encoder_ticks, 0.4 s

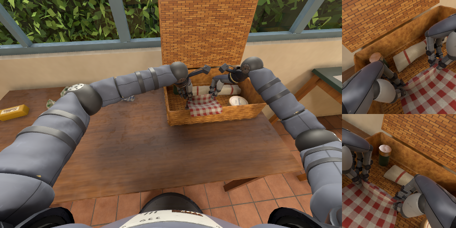R joints 53 40 -42 85 65 -74 20, 619 -211 126, -20 24 -95, 96 25 -14, 0, tips 14 38 124, 21 51 126, 4 52 125, -12 46 121, -27 69 109. L joints 77 9 -84 77 54 -67 77, 606 -98 125, -13 -29 -95, -99 3 13, 0, tips 14 -36 125, 22 -49 125, 4 -54 125, -12 -47 121, -27 -49 109. Torso joints 690. Base. Head 0 52. Camera 125 0 594, 62 0 -79, 0 -100 0
2647,2499,1569,3011,2788,1202,2279,0,14,38,124,21,51,126,4,52,125,-12,46,121,-27,69,109,2925,2145,1094,2921,2659,1291,2925,0,14,-36,125,22,-49,125,4,-54,125,-12,-47,121,-27,-49,109,690,0,0,2048,2049,2639

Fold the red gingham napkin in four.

2667,2450,1552,2907,2784,1213,2231,0,17,55,118,20,38,120,4,49,123,-12,47,121,-27,69,109,2906,2116,1100,2818,2691,1326,2852,0,16,-49,121,21,-42,122,4,-52,124,-12,-47,121,-27,-49,109,690,0,0,2048,2049,2639
